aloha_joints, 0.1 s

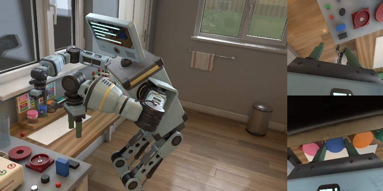R joints 135 37 -112 86 -78 77 -89, 585 -236 97, 0 0 -100, -71 -71 0, 57. L joints 144 62 -89 96 -78 109 -134, 495 387 274, 0 1 -100, 17 -99 -1, 70. Torso joints 339. Base. Camera 656 1306 832, -41 -83 -39, -91 41 9
[2.505, 1.084, -1.562, 1.680, -1.358, 1.897, -2.341, 0.64, 2.361, 0.646, -1.954, 1.502, -1.365, 1.347, -1.557, 0.52, 0.339, 0.000, 0.000, 0.000]

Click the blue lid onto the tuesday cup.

[2.504, 1.082, -1.563, 1.677, -1.359, 1.897, -2.342, 0.64, 2.344, 0.644, -1.957, 1.498, -1.376, 1.333, -1.557, 0.46, 0.339, 0.000, 0.000, 0.000]
